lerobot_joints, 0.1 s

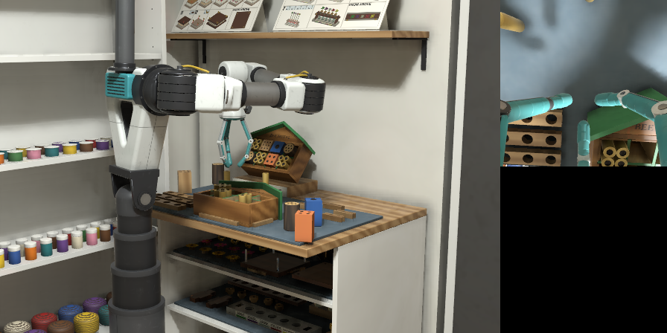R joints 89 13 -82 98 -92 98 11, 411 90 980, -1 -1 -100, -28 -96 1, 32, tips 0 -23 200, 19 11 200, -19 11 200. Torso joints 356. Base. Camera -899 -1743 1370, 59 79 -18, 80 -60 0
{"j1.pos": 88.6, "j2.pos": 13.2, "j3.pos": -82.1, "j4.pos": 98.5, "j5.pos": -92.0, "j6.pos": 98.3, "j7.pos": 11.0, "grip.pos": 18, "thumb_x.pos": 0.0, "thumb_y.pos": -22.6, "thumb_z.pos": 199.8, "index_x.pos": 19.2, "index_y.pos": 11.2, "index_z.pos": 199.7, "middle_x.pos": -19.5, "middle_y.pos": 11.2, "middle_z.pos": 199.6, "t1.pos": 355.8, "forward.pos": 0.0, "left.pos": 0.0, "turn_left.pos": 0.0}

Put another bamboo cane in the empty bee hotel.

{"j1.pos": 89.6, "j2.pos": 3.6, "j3.pos": -82.7, "j4.pos": 84.0, "j5.pos": -93.7, "j6.pos": 97.2, "j7.pos": 7.5, "grip.pos": 18, "thumb_x.pos": 0.0, "thumb_y.pos": -22.6, "thumb_z.pos": 199.8, "index_x.pos": 19.3, "index_y.pos": 11.2, "index_z.pos": 199.6, "middle_x.pos": -19.6, "middle_y.pos": 11.1, "middle_z.pos": 199.5, "t1.pos": 355.8, "forward.pos": 0.0, "left.pos": 0.1, "turn_left.pos": 0.0}
